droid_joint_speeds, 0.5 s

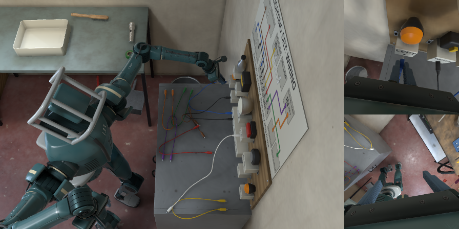R joints 160 49 -118 100 -42 111 -131, 323 -251 1340, 0 0 -100, 0 -100 0, 110. L joints 106 102 -109 82 82 -50 10, 390 708 1013, 52 26 -81, 45 -89 0, 11. Torso joints 451. Base. Camera 671 -365 2421, -26 46 -85, 88 47 -1

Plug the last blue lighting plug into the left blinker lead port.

[-0.02, -0.02, 0.00, -0.02, 0.00, -0.01, 0.00, 0.00, -0.03, -0.21, -0.07, -0.28, 0.16, 0.09, -0.10, 1.00, 0.000, 0.000, 0.000, 0.002]
